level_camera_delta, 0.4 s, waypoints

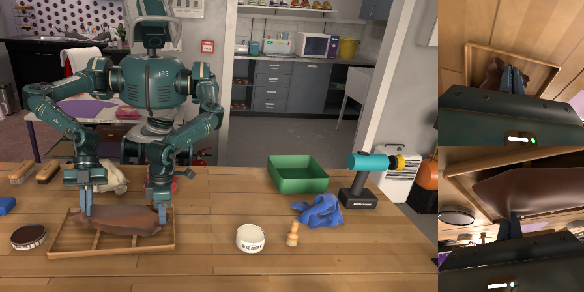R -342 545 681, 13 81 -57, 97 1 23, 3. L -133 577 706, 2 100 -8, 20 -8 -98, 3. Base. Camera 604, 2 43 90, 100 -6 0

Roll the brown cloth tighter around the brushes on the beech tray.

R500488503508504502497 L503483506501502500497 B500500500
